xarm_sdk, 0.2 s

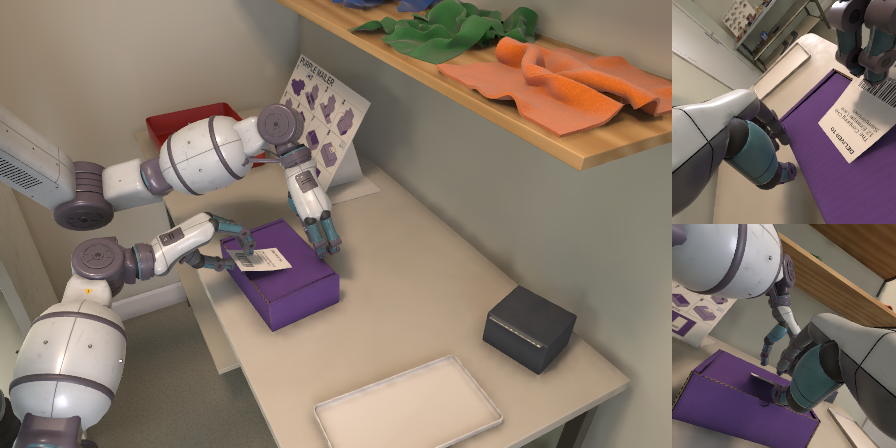R 458 124 127, 70 6 -71, 71 -3 70, 25, tips 22 35 153, 30 80 154, 6 81 154. L 632 118 98, 18 0 -98, -1 100 0, 30, tips 21 -33 153, 29 -84 155, 6 -83 155. Base. Camera 264 -706 779, 36 73 -58, 89 -45 -1
right.set_servo_cartesian([457.8, 124.2, 127.4, 135.2, -3.5, 91.3])
right.set_gripper_position(181)
right.move_thumb(21.8, 34.9, 152.8)
right.move_index(30.1, 80.5, 154.4)
right.move_middle(6.1, 80.6, 154.4)
left.set_servo_cartesian([631.8, 117.6, 98.4, 179.9, 10.2, -179.5])
left.set_gripper_position(217)
left.move_thumb(21.5, -32.8, 153.1)
left.move_index(29.5, -83.9, 154.8)
left.move_middle(5.6, -83.2, 154.5)
base.move(0.0, 0.0, 0.0)

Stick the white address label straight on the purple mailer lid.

right.set_servo_cartesian([458.5, 124.2, 126.6, 135.3, -3.5, 91.3])
right.set_gripper_position(185)
right.move_thumb(21.6, 34.9, 152.7)
right.move_index(30.1, 80.6, 154.4)
right.move_middle(6.2, 80.0, 153.9)
left.set_servo_cartesian([617.3, 118.6, 92.4, 179.5, 10.0, -179.7])
left.set_gripper_position(213)
left.move_thumb(21.4, -33.1, 153.1)
left.move_index(29.5, -82.7, 154.9)
left.move_middle(5.6, -83.4, 155.2)
